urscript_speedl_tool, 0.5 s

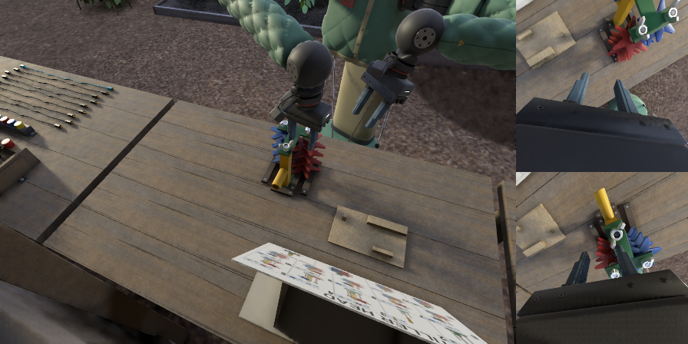R 84 502 489, 0 100 -1, -80 0 60, 47. L 247 475 540, -35 93 -14, -40 -1 91, 47. Camera 698, -5 79 61, 100 6 0

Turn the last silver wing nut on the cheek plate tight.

speedl(in_tool([0.084, -0.003, 0.002, 0.00, -0.02, -0.41]), a=5) # right
rq_move(147) # right
speedl(in_tool([0.000, -0.001, 0.001, 0.00, 0.00, 0.00]), a=5) # left
rq_move(147) # left
